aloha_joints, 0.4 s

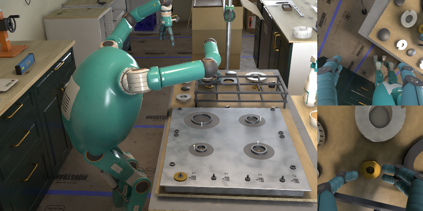R joints 114 40 -72 78 92 -93 73, 567 -40 25, 0 0 -100, 98 -18 0, 48, tips 0 -33 130, 12 32 131, -12 32 132. L joints 121 78 -54 104 -66 115 -29, 446 242 231, 0 1 -100, 0 -100 -1, 126, tips 0 75 145, 12 -74 147, -12 -74 147. Torso joints 385. Base. Camera -424 -1662 868, 34 82 -45, 91 -41 -5
[2.107, 1.361, -0.947, 1.811, -1.152, 2.012, -0.498, 1.00, 0.000, 0.075, 0.145, 0.012, -0.074, 0.147, -0.012, -0.074, 0.147, 1.983, 0.700, -1.260, 1.361, 1.608, -1.616, 1.274, 0.38, 0.000, -0.033, 0.130, 0.012, 0.032, 0.131, -0.012, 0.032, 0.132, 0.385, 0.000, 0.000, 0.000]

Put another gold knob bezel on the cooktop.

[2.109, 1.360, -0.947, 1.808, -1.153, 2.014, -0.500, 1.00, 0.000, 0.075, 0.145, 0.012, -0.074, 0.147, -0.012, -0.074, 0.147, 1.971, 0.696, -1.290, 1.358, 1.608, -1.583, 1.271, 0.39, 0.000, -0.033, 0.130, 0.012, 0.032, 0.131, -0.012, 0.033, 0.132, 0.385, 0.000, 0.000, 0.000]
